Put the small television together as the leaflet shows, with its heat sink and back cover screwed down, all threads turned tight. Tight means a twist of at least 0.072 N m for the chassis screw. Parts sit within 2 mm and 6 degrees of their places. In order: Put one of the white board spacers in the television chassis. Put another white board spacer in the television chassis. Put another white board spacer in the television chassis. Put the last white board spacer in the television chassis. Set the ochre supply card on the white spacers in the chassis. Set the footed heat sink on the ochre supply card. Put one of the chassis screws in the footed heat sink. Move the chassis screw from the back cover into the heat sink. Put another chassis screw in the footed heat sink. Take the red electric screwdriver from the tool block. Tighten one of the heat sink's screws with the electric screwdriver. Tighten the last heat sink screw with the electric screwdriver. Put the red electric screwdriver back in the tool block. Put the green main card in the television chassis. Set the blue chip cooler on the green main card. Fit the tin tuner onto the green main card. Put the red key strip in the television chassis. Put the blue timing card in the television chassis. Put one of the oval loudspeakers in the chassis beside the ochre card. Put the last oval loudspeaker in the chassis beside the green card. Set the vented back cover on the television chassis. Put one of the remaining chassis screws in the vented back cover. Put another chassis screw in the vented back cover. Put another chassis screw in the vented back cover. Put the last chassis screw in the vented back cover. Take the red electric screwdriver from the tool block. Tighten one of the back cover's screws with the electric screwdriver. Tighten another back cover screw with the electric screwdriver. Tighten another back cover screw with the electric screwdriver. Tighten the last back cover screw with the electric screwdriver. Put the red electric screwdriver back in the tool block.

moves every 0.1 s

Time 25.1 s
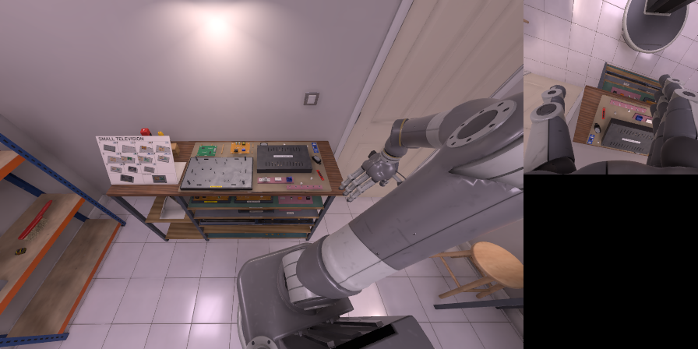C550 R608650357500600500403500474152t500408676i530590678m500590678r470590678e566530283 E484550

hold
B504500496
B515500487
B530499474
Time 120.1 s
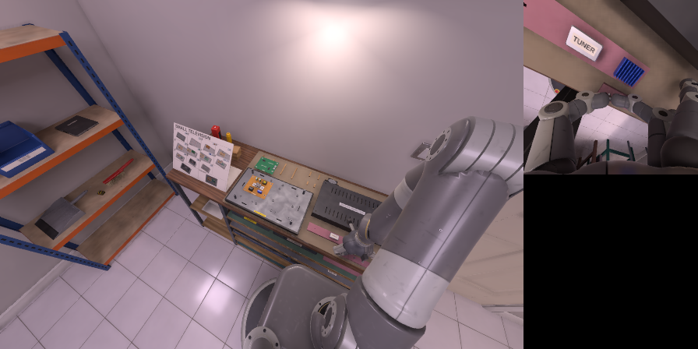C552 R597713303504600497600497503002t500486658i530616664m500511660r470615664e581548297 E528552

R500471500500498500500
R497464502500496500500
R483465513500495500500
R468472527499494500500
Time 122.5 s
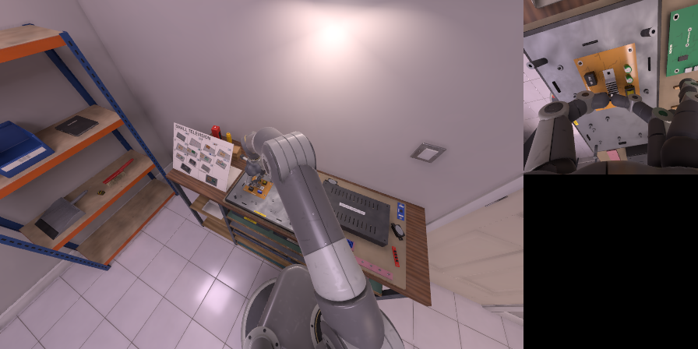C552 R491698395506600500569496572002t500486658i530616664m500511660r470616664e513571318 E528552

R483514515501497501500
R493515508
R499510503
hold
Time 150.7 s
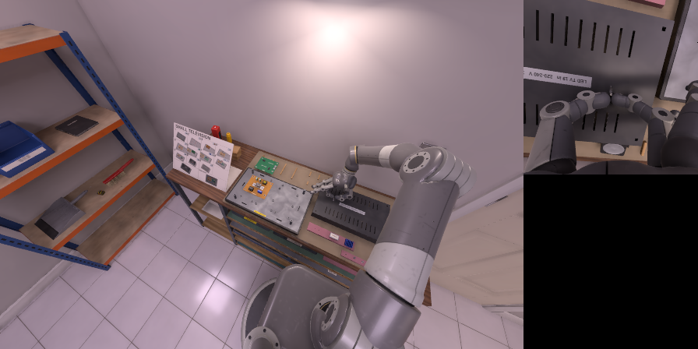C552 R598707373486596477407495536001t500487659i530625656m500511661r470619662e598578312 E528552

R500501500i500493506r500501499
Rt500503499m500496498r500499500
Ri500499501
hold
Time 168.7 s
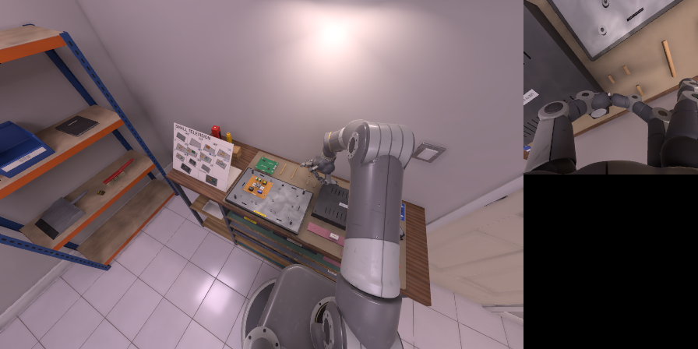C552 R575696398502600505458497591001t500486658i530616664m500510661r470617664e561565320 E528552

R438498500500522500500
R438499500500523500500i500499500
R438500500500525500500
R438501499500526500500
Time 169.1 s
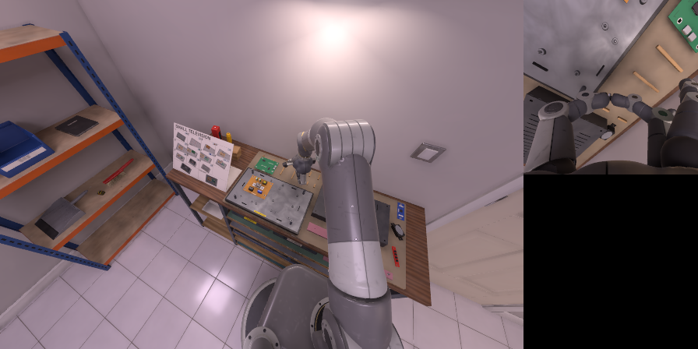C552 R551695398503600504489496599001t500486658i530615664m500510661r470615665e541563320 E528552

R438500499500526500500e452505496
R437499500500526500500
R437499500500525500500
R438501500500524500500
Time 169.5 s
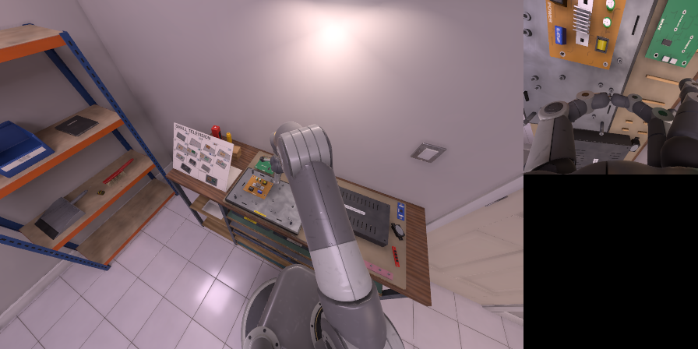C552 R523695398505600502528496596001t500486658i530615664m500510661r470615665e521566318 E528552

R440501500500523500500
R444502500500520501500
R450504500500517501500
R458507500500513500500
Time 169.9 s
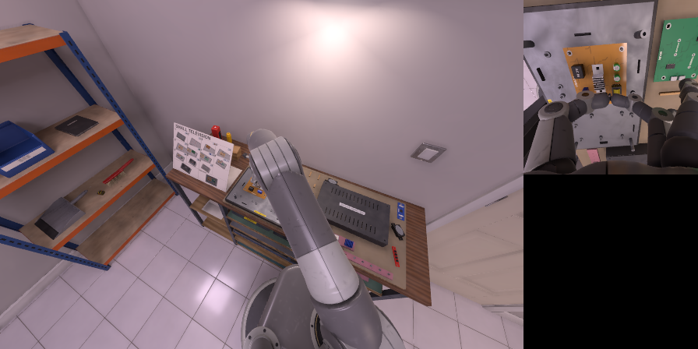C552 R496697399505600500559497581001t500486658i530615664m500510661r470615665e506573316 E528552

R466510500501510500500
R479514500501508501500
R490516500500505501500
R498510500
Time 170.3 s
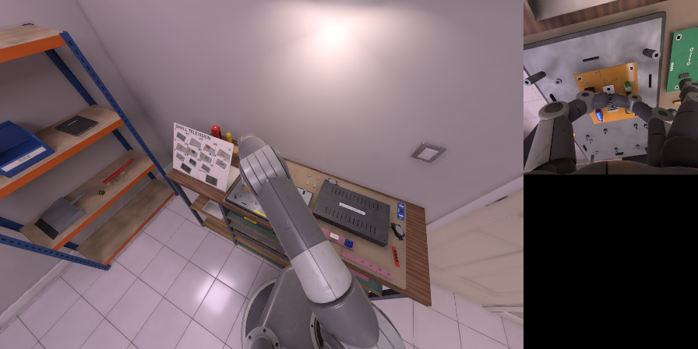C552 R488703399505600500567497574001t500486658i530615664m500510661r470615665e500580316 E528552

R500503500500501500500
hold
hold
hold
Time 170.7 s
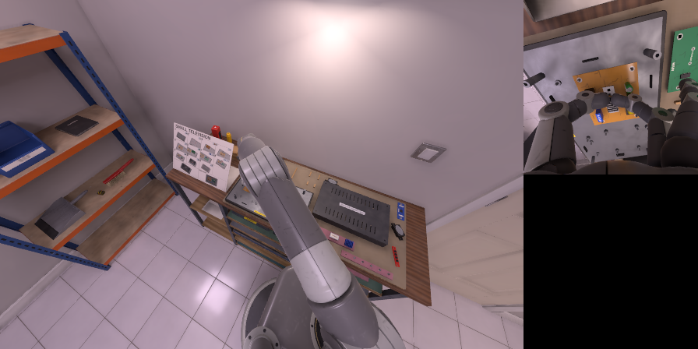C552 R488703399505600500568497574001t500486658i530615664m500510661r470615665e500581316 E528552

hold
hold
R500504499
R499508499
R499507499
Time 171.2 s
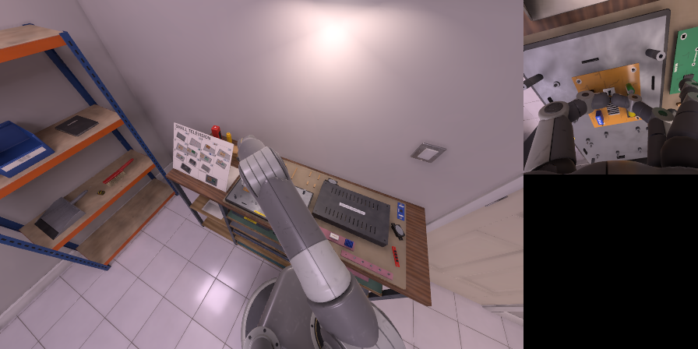C552 R488705398505600500568497574001t500486658i530615664m500510661r470615665e500582317 E528552

R500504500
R500502500
hold
R500500500
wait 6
R501500499
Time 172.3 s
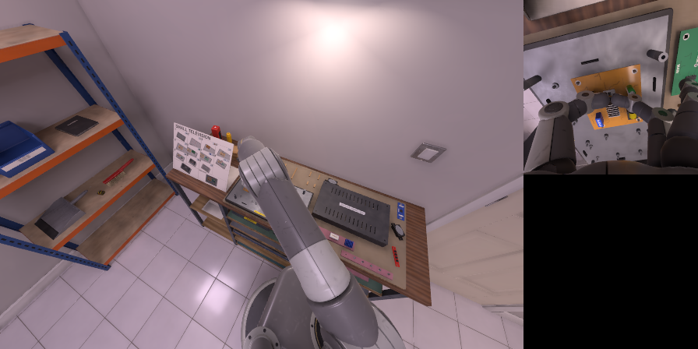C552 R487706398505600500567497574001t500486658i530615664m500510661r470615665e499583317 E528552

hold
R500500500
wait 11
R500500499
hold
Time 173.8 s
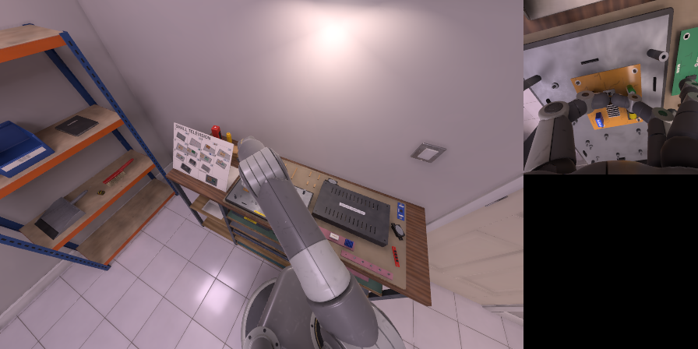C552 R488706398505600500567497574001t500486658i530615664m500510661r470615665e499583317 E528552

hold
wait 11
R501500501
hold
R500500500
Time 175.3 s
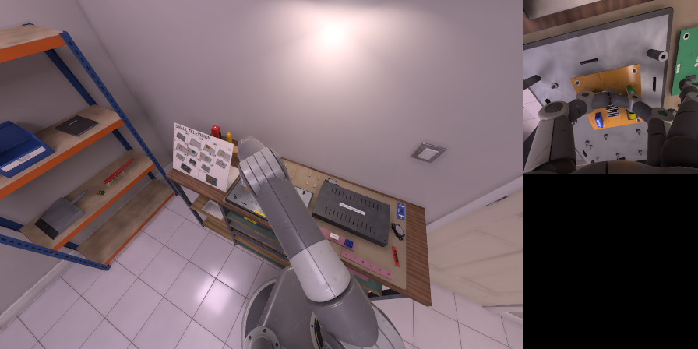C552 R488706398505600500567497574001t500486658i530615664m500510661r470615665e500583317 E528552

hold
hold
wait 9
R500501500
hold
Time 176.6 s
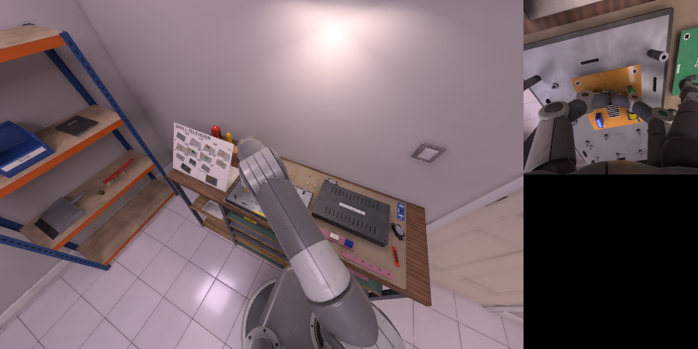C552 R488706398505600500567497574001t500486658i530615664m500510661r470615665e499583317 E528552

hold
hold
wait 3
Rt500501500m500499499r500502498
Rt500499500m500499500r500501500
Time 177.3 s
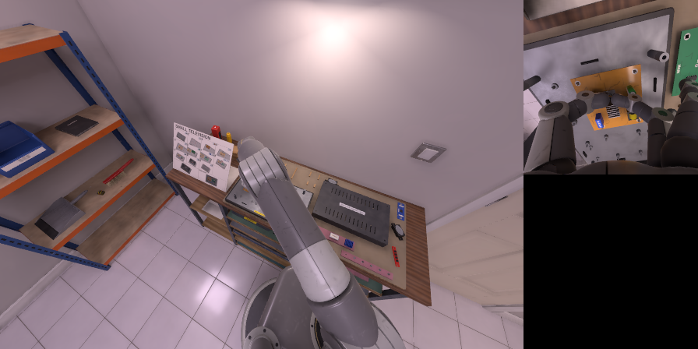C552 R487707398505600500567496574001t500486658i530615664m500510660r470614666e499583317 E528552

Rt500498500m500502500
Rt500497500m500503500r500502499
Rt500496500m500505500r500501500
R501500500m500505500
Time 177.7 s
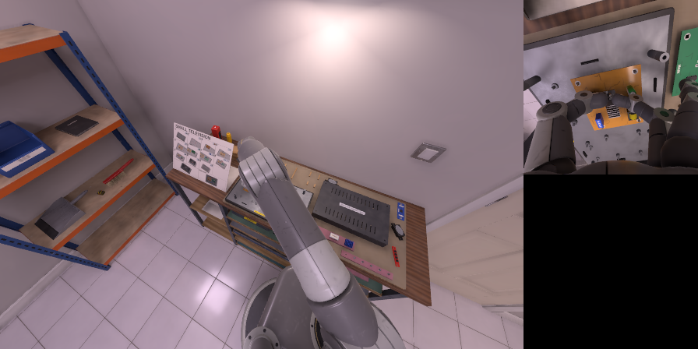C552 R487707398505600500567496574007t500483658i530615664m500513660r470615665e499583317 E528552

Rm500505501
Rt500498500m500504501r500499501
Rm500504501r500501500
hold
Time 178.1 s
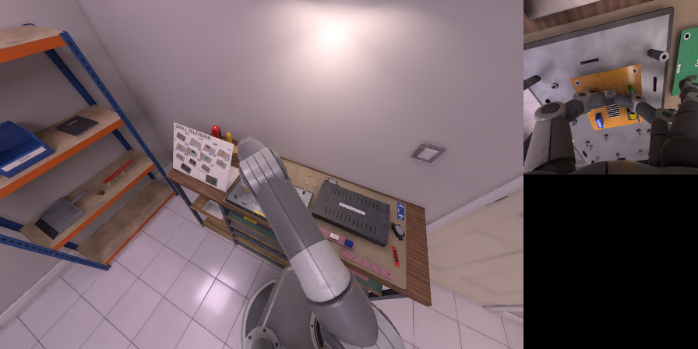C552 R488706398505600500568496574011t500481658i530615664m500516660r470615666e500583317 E528552

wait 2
R500500500
R500499500
R500498500m500502501
hold
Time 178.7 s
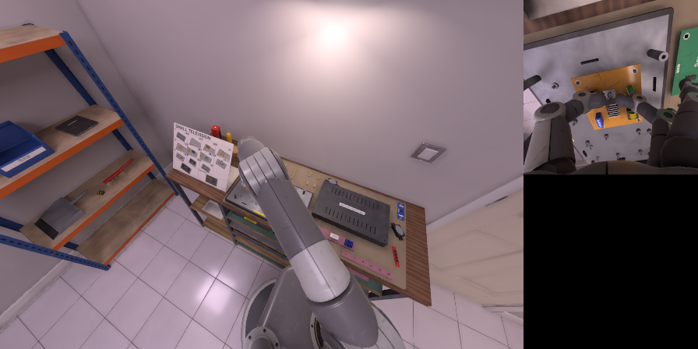C552 R488706398505600500567496574014t500481658i530615664m500518661r470613667e500583317 E528552

Ri500502499r500504497
Ri500506496m500499499r500507494
Ri500507495r500506495
Ri500506495r500505496
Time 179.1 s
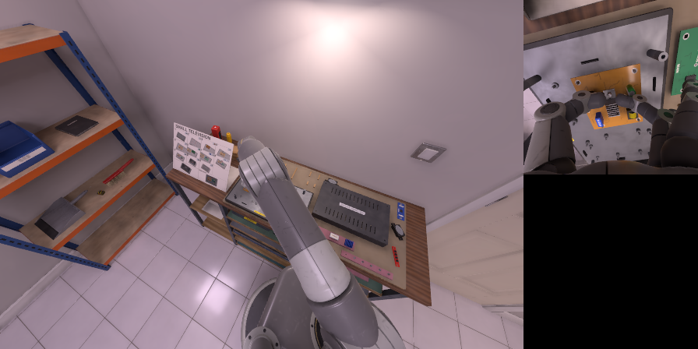C552 R488706398505600500567497574014t500480658i530621660m500518660r470615665e500583317 E528552

Rm500499500r500505496
R502494498500501500500t500501500i500502498
R506485495500502500500r500505496
R516481487501506500500i500501499r500505495
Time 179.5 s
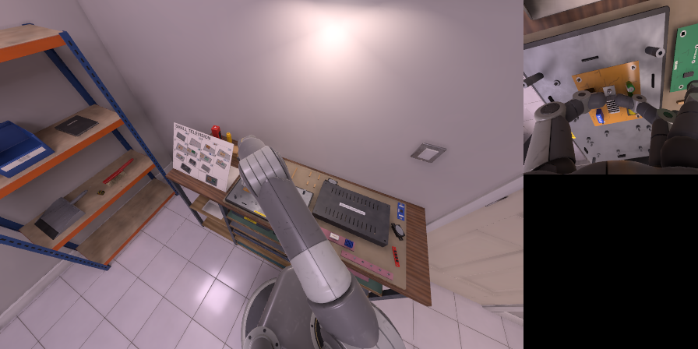C552 R489703397505600500569496573013t500481658i530624658m500517660r470620661e500579316 E528552

R528484476501512500500r500505496
R538488467500518501500
R544491462500523501500e508467482
R547494461500526500500e507471481
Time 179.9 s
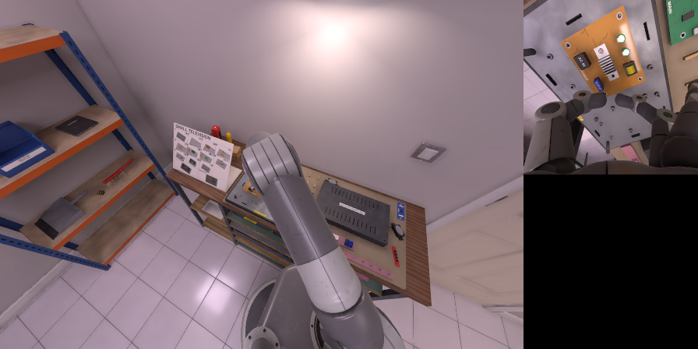C552 R504697384504600501585496552012t500481658i530624657m500517660r470625657e503564308 E528552

R546496460500528500500e508475483
R545497461500529500500
R544498463500530500500
R543499463500530500500
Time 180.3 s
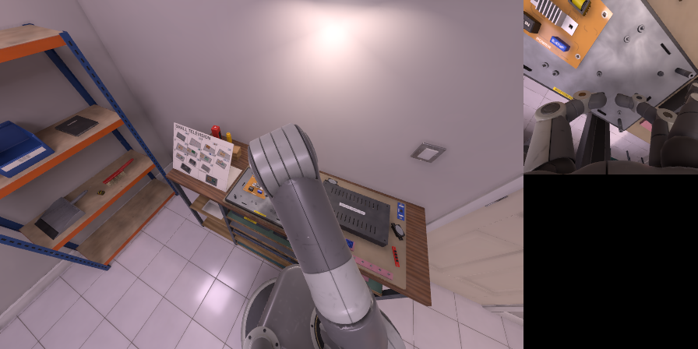C552 R524696367503600500599497510012t500481658i530624657m500517660r470625657e508554302 E528552

R543500464501530499500
R543500464501530499500
R543500463500530499500
R544500463500529499500
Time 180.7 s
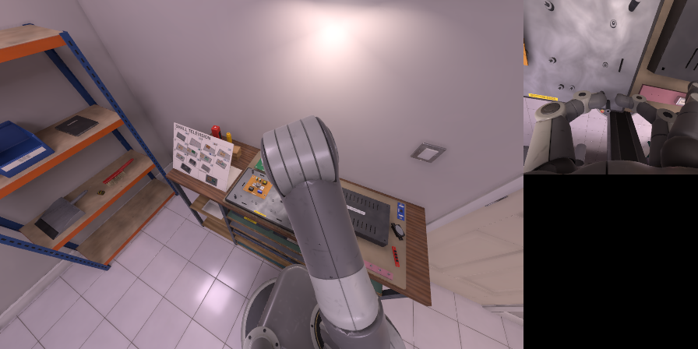C552 R541696352503600500595497469012t500481658i530624657m500517660r470625657e513548298 E528552

R545500462501529499500
R546500460501528499500
R547501460500526499500
R545503462500523499500
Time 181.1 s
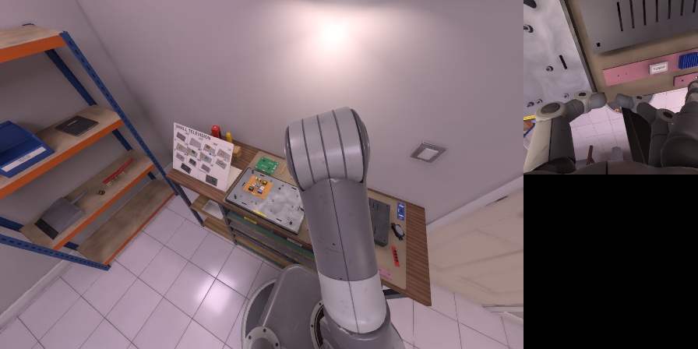C552 R563696333504600500569497428012t500481658i530624657m500517660r470625657e522543297 E528552

R543505463500520499500
R543508463499513499500e523503512
R544511462499506500500e520511519
R543514463e527513521
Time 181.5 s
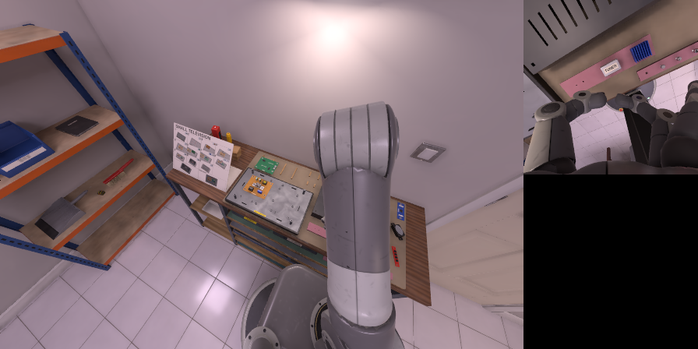C552 R582700316504600499552497415012t500481658i530624657m500517660r470625657e534544302 E528552

R540516466e539510517
R536516470500499499500e544509512
R530515475
R523513479
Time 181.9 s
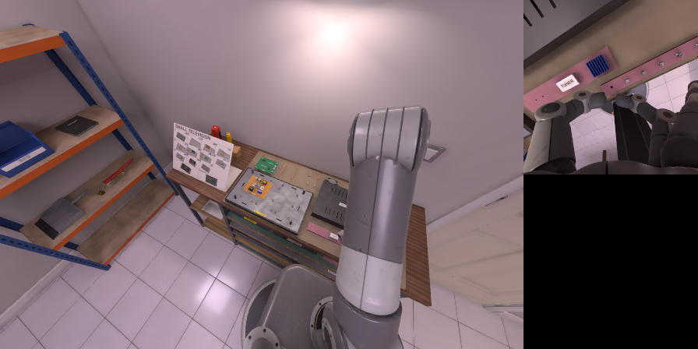C552 R598707302504600499553497415012t500481658i530624657m500517660r470625657e552549308 E528552

R518511484
R513507489
hold
hold
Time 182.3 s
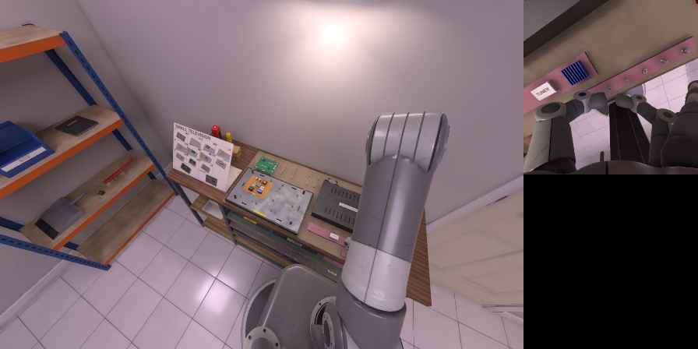C552 R604710297505600499553497415012t500481658i530624657m500517660r470625657e560551309 E528552

hold
R500500500
hold
hold
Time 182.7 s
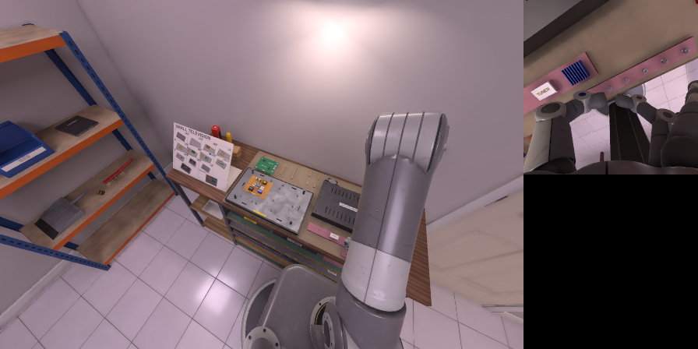C552 R604710297505600499553497415012t500481658i530624657m500517660r470625657e560551309 E528552

hold
hold
R501505500
R501509501
R501510501
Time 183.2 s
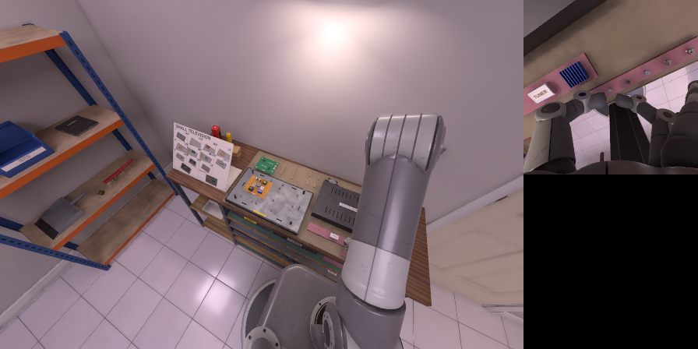C552 R604712297505600499553497415012t500481658i530624657m500517660r470625657e561553310 E528552

R501510500
R500508500
R500505500
R500502500
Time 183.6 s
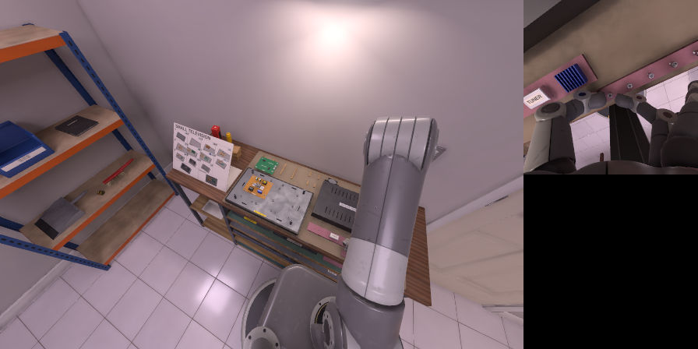C552 R604715297505600499553497415012t500481658i530624657m500517660r470625657e563556313 E528552

hold
hold
R500500500t500505500m500495500
hold
Rm500495500
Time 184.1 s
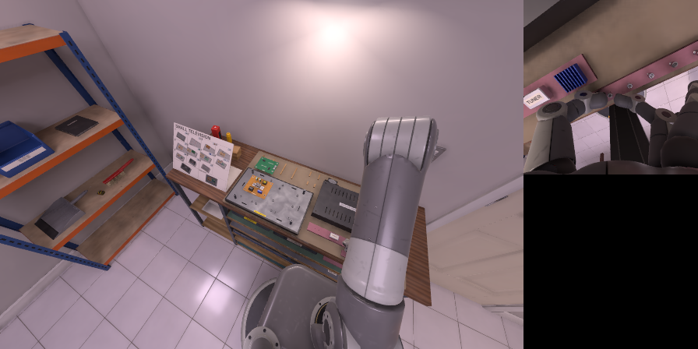C552 R604716297505600499553497415007t500484658i530624657m500514660r470625657e563556313 E528552

Rt500504500m500495500
Rt500504500m500495500
Rm500495500
Rt500500499i500498502m500498498r500498502
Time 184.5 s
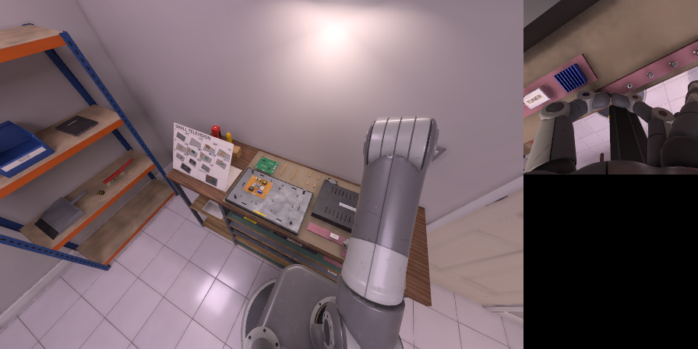C552 R604715297505600499553497415001t500486659i530624657m500511661r470625657e563556313 E528552

Ri500495504r500496504
Ri500494505r500495504
Ri500494505
hold
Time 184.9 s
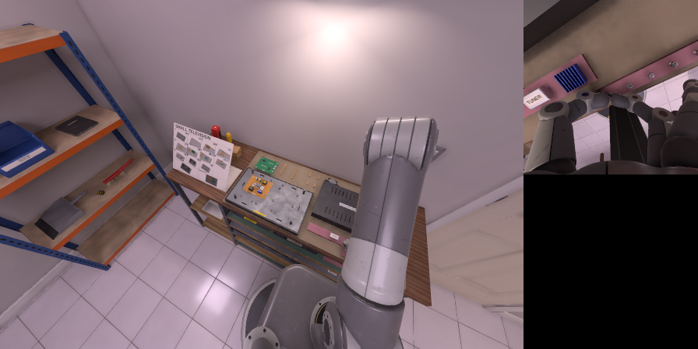C552 R604716297505600499553497415002t500485658i530619661m500511660r470620661e563556313 E528552

R500496500t500501499i500497503m500498500r500496503
R500489500
R495481504
R486477512t500502499i500502498
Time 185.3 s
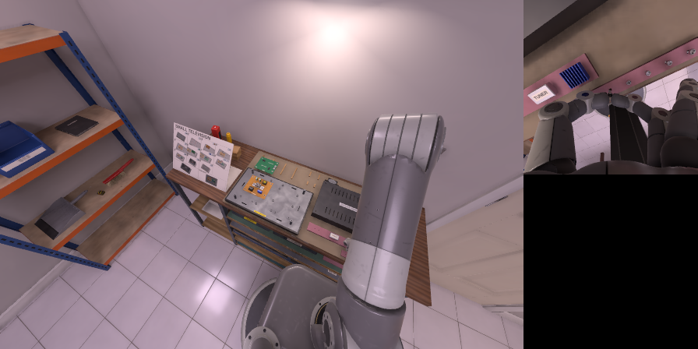C552 R603711298505600499553497415002t500486658i530617664m500510660r470616664e560552309 E528552

R476476521
R470475527e461480481
R466476530e466479477
R462479534e468483478
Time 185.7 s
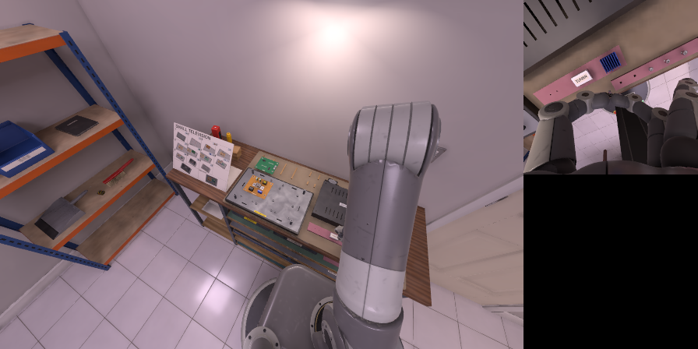C552 R593701308505600499553497415002t500486658i530615665m500511661r470616664e545542300 E528552

R459483537500498500500e470489482
R459488537500492500500e471495488
R460493535500485501500e473500493
R459496537500478501500e476503497
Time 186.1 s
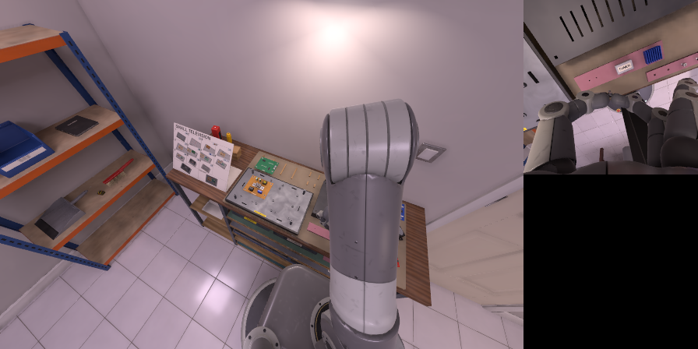C552 R575695324506600500560496420002t500486658i530615665m500511661r470616664e531540295 E528552

R456497539500473501500e479504499
R456499539500471500500e483505501
R457500538500470500500e487506502
R459500536500469501500e490507504
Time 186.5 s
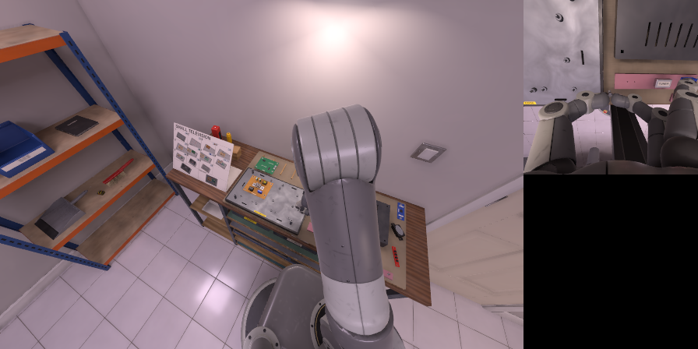C552 R554694343505600501590496457002t500486658i530615665m500511661r470616664e522542295 E528552

R460500536501468501500e491507505
R462500535501469501500
R462500534500469501500
R462501534500469501500
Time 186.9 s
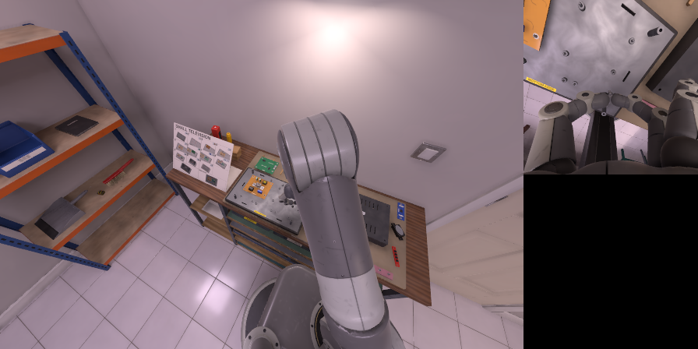C552 R536694359504600503600496505002t500486658i530615665m500511661r470616664e518546299 E528552

R461503535501469500500
R459505537501470500500
R459507537501471501500
R462508535500473501500
